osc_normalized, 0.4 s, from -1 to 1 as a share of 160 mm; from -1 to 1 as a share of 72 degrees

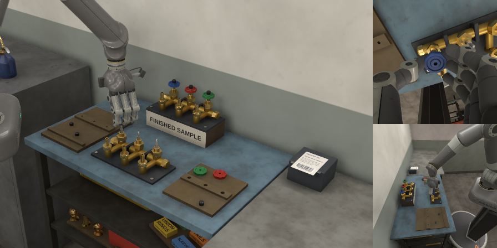R 473 210 135, 2 -5 -100, 29 -96 5, 38, tips 0 -31 176, 30 27 178, 0 31 178, -30 28 178. Base. Camera 324 -1283 917, 22 85 -48, 97 -24 2

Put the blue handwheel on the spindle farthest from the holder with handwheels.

[-0.001, 0.003, -0.077, -0.010, -0.004, -0.001, 0.70, 0.000, 0.000, 0.000, 0.000, 0.000, 0.000, 0.000, 0.000, 0.000, 0.000, 0.000, 0.000, 0.000, 0.000, 0.000]
